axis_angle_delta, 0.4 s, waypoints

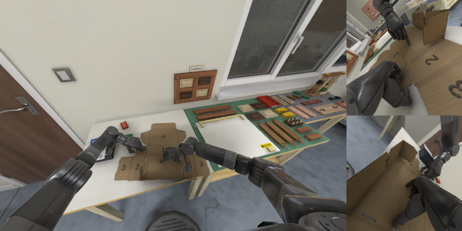R 413 -43 13, 16 -1 -99, 11 99 1, 70, tips 13 -12 123, 14 102 125, 6 44 71, -10 41 62, -22 40 56. L 517 159 0, -1 -11 -99, 10 99 -11, 20, tips 17 -22 107, 17 -71 107, 6 -43 74, -10 -41 66, -22 -39 59. Base. Camera 73 -12 708, 73 -11 -67, -15 -99 0

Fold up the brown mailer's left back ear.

right position: -0.2 -0.3 -1.2; rotation: -0.35 0.86 0.36 0.5; gripper: 5.5; thumb: 0.2 0.5 0.2; index: 0.1 -0.3 0.1; middle: 0.0 0.0 -0.1; ring: 0.0 0.0 -0.1; little: 0.1 0.0 0.0
left position: 0.0 -0.8 -0.1; rotation: 0.99 0.05 0.16 0.1; gripper: 2.0; thumb: 0.0 0.0 -0.1; index: 0.0 0.0 0.0; middle: 0.0 0.0 0.0; ring: 0.0 0.0 0.0; little: 0.0 0.0 -0.1
